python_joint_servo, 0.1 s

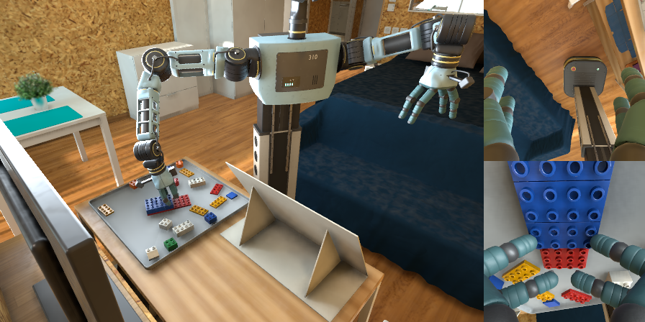R joints 59 102 -107 94 -67 48 -31, 231 -521 32, -2 25 -97, -99 -11 -1, 47, tips 19 -32 116, 19 31 115, -19 14 107, -19 -14 107. L joints 118 42 -103 85 -70 98 -47, 509 215 392, 0 0 -100, 0 -100 0, 112, tips 19 66 131, 19 -66 131, -19 -66 131, -19 66 131. Torso joints 771. Base. Camera 1164 -472 733, -83 19 -52, 23 97 -2
right.servo_j([1.034, 1.787, -1.875, 1.649, -1.163, 0.834, -0.538])
right.gripper.move(0.047)
right.move_thumb(0.019, -0.032, 0.116)
right.move_index(0.019, 0.031, 0.115)
right.move_middle(-0.019, 0.014, 0.107)
right.move_ring(-0.019, -0.014, 0.107)
left.servo_j([2.064, 0.730, -1.791, 1.487, -1.217, 1.717, -0.828])
left.gripper.move(0.112)
left.move_thumb(0.019, 0.066, 0.131)
left.move_index(0.019, -0.066, 0.131)
left.move_middle(-0.019, -0.066, 0.131)
left.move_ring(-0.019, 0.066, 0.131)
torso.move(0.771)
base.move(0.000, 0.000, 0.000)

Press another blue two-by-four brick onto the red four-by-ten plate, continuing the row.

right.servo_j([1.036, 1.789, -1.871, 1.643, -1.146, 0.852, -0.550])
right.gripper.move(0.068)
right.move_thumb(0.019, -0.043, 0.129)
right.move_index(0.019, 0.044, 0.129)
right.move_middle(-0.019, 0.028, 0.113)
right.move_ring(-0.019, -0.028, 0.113)
left.servo_j([2.065, 0.728, -1.791, 1.486, -1.217, 1.718, -0.827])
